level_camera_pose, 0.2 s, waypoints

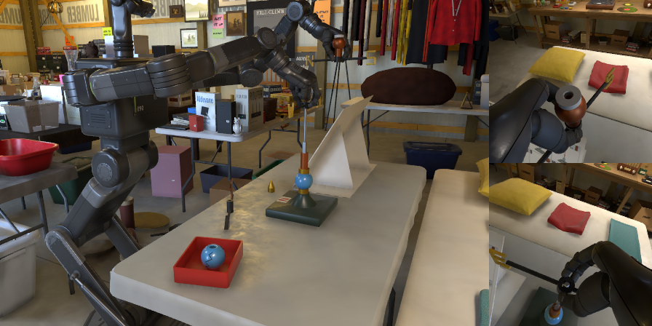R 186 151 1197, 19 91 36, 88 0 -47, 20, tips 15 27 124, 24 62 126, 6 62 125, -10 43 56, -22 42 51. L 314 23 1360, 9 85 -52, -99 0 -17, 21, tips 15 -28 124, 23 -63 125, 7 -65 126, -10 -43 56, -22 -42 51. Base. Camera 510, 0 27 96, 100 1 0
R547538549519591536588500453020t500500500i500500500m500500500r500500500l500500500 L579506590509585448401500483021t500500500i500500500m500500500r500500500l500500500 B500500500

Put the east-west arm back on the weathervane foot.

R546548549519591536588500453006t502523493i498488496m500490496 L579506590509585448401500483005t502479493i498512496m499511495r500501500l501500500
